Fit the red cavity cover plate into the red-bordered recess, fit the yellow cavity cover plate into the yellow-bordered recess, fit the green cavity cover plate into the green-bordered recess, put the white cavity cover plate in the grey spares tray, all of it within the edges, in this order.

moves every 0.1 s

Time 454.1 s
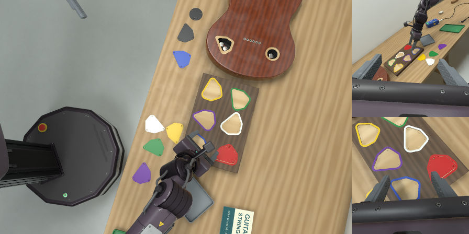C581 R525733265546580539565500424080e452673174 L457667347555529422419539457110e338640390

R483499507501518498500
R483500508501518498500
R483501507501518498500
R483501507501518498500
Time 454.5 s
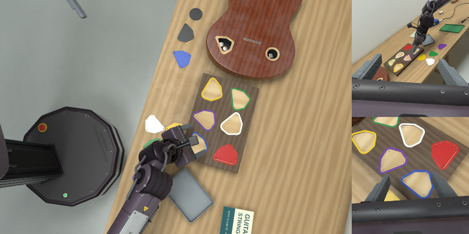C581 R518733269557578525541500409080e450677176 L457667347555529422419540457110e338640390

R483502507501518498500
R483502506501518498500
R482504506500518498500
R483505506500518498500
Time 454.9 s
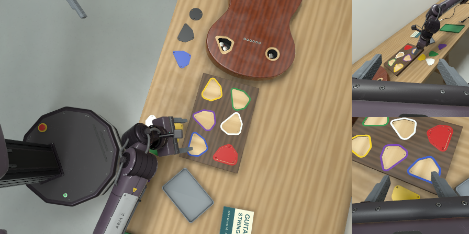C581 R512734272563577511518500402080e449684183 L457667347555529422419540457110e338640390

R485508505500518498500
R486511503500518498500
R489514501500515498500
R493516500500512499500
